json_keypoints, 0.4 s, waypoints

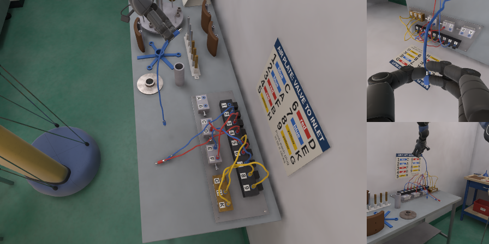R 197 -924 490, -23 -70 -67, 81 25 -54, 1, tips 0 -14 159, 15 5 162, -15 13 160. Base. Camera -395 -1091 1041, 46 11 -88, 20 -98 -1
{"arm": {"points": [224.9, -840.0, 571.2, 188.7, -926.7, 495.8, 205.7, -921.5, 484.6], "thumb": [0.0, -14.4, 159.0], "index": [15.2, 5.3, 161.6], "middle": [-15.2, 12.9, 159.9]}, "base": [0.0, 0.0, 0.000]}

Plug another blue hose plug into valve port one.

{"arm": {"points": [224.9, -839.8, 571.4, 189.1, -926.4, 495.8, 205.2, -921.4, 485.1], "thumb": [0.0, -5.0, 153.7], "index": [15.2, -4.0, 155.8], "middle": [-15.2, 5.3, 155.9]}}
